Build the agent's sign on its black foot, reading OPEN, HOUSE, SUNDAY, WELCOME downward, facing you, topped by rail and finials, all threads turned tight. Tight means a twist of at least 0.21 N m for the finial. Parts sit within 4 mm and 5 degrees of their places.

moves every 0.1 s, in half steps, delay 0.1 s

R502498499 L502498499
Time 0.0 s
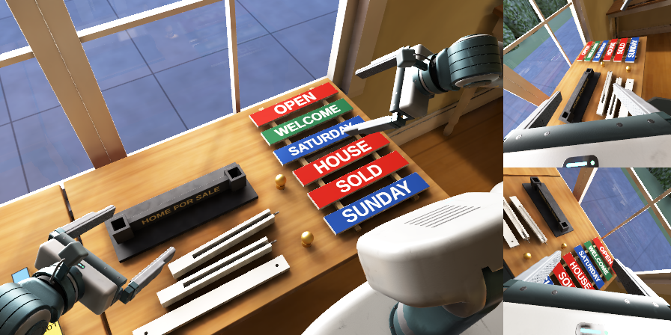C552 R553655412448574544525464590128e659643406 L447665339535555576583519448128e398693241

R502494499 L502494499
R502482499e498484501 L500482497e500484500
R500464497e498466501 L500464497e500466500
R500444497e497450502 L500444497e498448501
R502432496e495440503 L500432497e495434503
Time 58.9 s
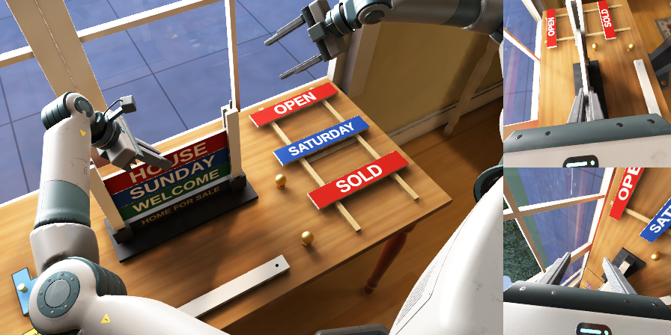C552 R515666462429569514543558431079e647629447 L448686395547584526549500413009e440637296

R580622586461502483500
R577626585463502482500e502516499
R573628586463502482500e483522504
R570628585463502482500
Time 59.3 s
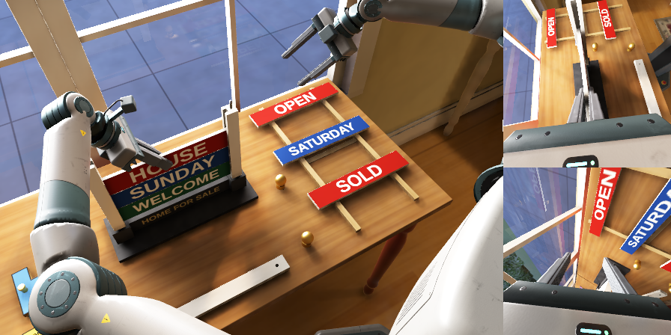C552 R527686476437577498547537420079e650631446 L448686395547584526549500413009e440637296

R563630586464500484500
R556630583465500485500
R549624580468500486500
R545614574471500486500
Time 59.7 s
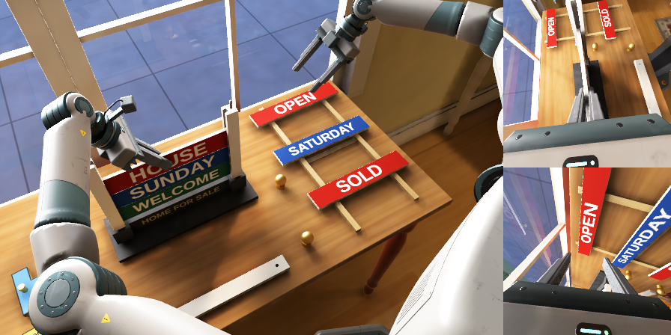C552 R537707490443580482550516415079e640639448 L448686395547584526549500413009e440636296

R538598564476500487500
R531584554480500489500
R522560538487500492500
R514534520
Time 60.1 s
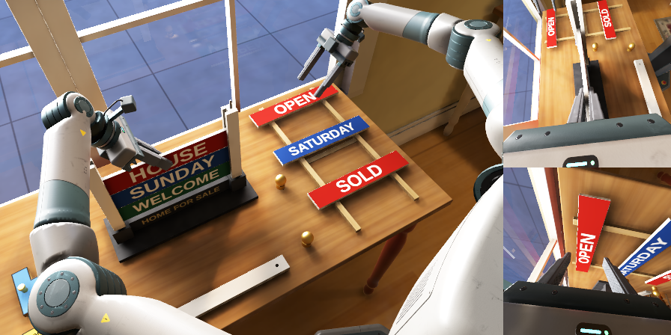C552 R542722500448580471551502414079e623647450 L448686395547584526549500413009e440636296

R507514507498502497500
hold
hold
hold
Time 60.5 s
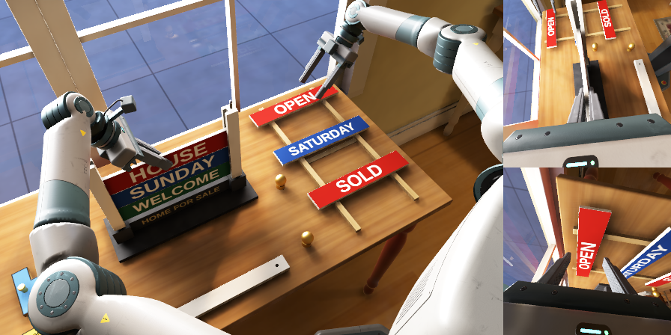C552 R543724501449581471550500413079e621649450 L448686395547584526549500413009e440636296

hold
hold
hold
R499494496
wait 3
